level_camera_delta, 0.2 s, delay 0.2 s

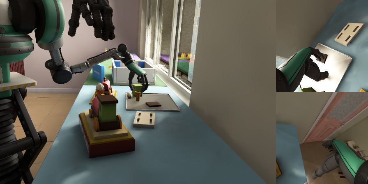R -101 4 460, 0 100 0, 78 0 -62, 96, tips 15 -12 123, 21 106 124, 4 106 125, -13 107 122, -28 104 102. L 10 289 1096, 0 100 0, -91 0 41, 46, tips 15 -17 124, 24 -77 125, 6 -77 125, -10 -40 66, -22 -39 59. Base. Camera 1198, 1 27 96, 100 -5 0

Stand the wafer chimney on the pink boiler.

R500500500 L506503553500501500501t500500500r500500500l500500499 B500500500
